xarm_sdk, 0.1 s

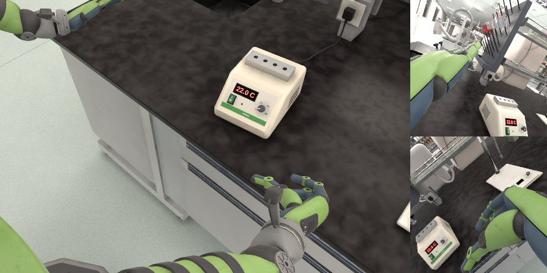R 568 -405 302, 50 70 -51, 75 -65 -15, 40, tips 15 -3 144, 15 71 144, 6 34 81. L 691 176 270, 40 -82 -41, -90 -27 -34, 31, tips 63 -122 85, 27 -163 112, 4 -174 119. Camera 214 -543 885, 45 41 -79, 67 -74 0
right.set_servo_cartesian([568.1, -405.2, 301.8, -164.0, -57.8, 35.7])
right.set_gripper_position(290)
right.move_thumb(15.2, -3.0, 144.5)
right.move_index(15.2, 71.1, 143.9)
right.move_middle(6.3, 33.6, 81.2)
left.set_servo_cartesian([690.7, 175.6, 270.1, -140.1, -57.6, -108.4])
left.set_gripper_position(224)
left.move_thumb(62.7, -122.2, 84.7)
left.move_index(27.0, -162.5, 112.2)
left.move_middle(4.3, -174.2, 118.8)

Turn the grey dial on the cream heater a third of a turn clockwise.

right.set_servo_cartesian([608.9, -366.0, 290.2, -175.0, -50.2, 49.5])
right.set_gripper_position(216)
right.move_thumb(15.2, 7.6, 146.0)
right.move_index(15.2, 67.6, 143.8)
right.move_middle(6.3, 33.5, 81.1)
left.set_servo_cartesian([710.1, 151.7, 250.3, -142.4, -48.5, -109.6])
left.move_index(27.2, -162.1, 112.6)
left.move_middle(4.3, -174.2, 118.9)
